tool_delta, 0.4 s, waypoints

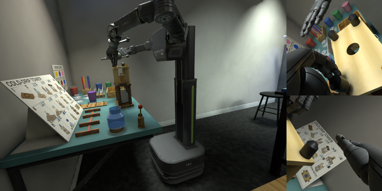R -260 -2 1080, -26 88 -39, -49 -47 -73, 25, tips 47 88 62, 23 121 81, 4 129 86, -15 122 82, -33 103 71. L -184 -21 878, -2 100 2, 52 2 -85, 24, tips 13 -20 104, 21 -58 105, 5 -57 105, -8 -35 47, -18 -35 43. Base. Camera 1032, -2 24 97, 100 7 0

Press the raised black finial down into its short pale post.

R500500500t500500501i500501499m500500500r500500500 L500500500500500500513t500506500i499493500m500493500r500501507l500501504 B500500500
